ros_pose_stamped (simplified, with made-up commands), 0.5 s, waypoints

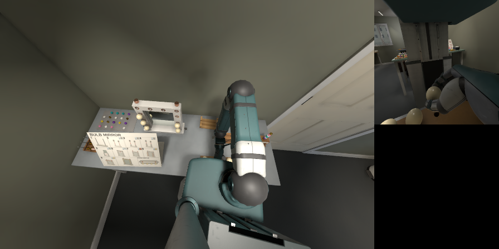R 175 -18 100, -48 -58 -66, -83 53 14, 31, tips 15 22 124, 21 68 126, 3 69 125. Base. Head 12 62. Camera 3 187 949, 46 10 -88, 22 -98 0
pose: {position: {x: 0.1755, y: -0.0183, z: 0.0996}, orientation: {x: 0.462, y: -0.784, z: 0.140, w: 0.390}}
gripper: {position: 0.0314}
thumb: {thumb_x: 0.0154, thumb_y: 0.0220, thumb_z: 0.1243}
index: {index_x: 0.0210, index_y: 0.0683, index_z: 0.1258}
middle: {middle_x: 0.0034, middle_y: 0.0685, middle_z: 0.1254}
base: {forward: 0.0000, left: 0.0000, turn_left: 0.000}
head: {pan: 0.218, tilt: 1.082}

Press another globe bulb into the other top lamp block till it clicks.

pose: {position: {x: 0.1838, y: -0.0070, z: 0.1049}, orientation: {x: 0.478, y: -0.781, z: 0.175, w: 0.361}}
gripper: {position: 0.0169}
thumb: {thumb_x: 0.0172, thumb_y: 0.0415, thumb_z: 0.1195}
index: {index_x: 0.0204, index_y: 0.0551, index_z: 0.1224}
middle: {middle_x: 0.0038, middle_y: 0.0617, middle_z: 0.1233}
base: {forward: -0.0001, left: 0.0000, turn_left: 0.000}
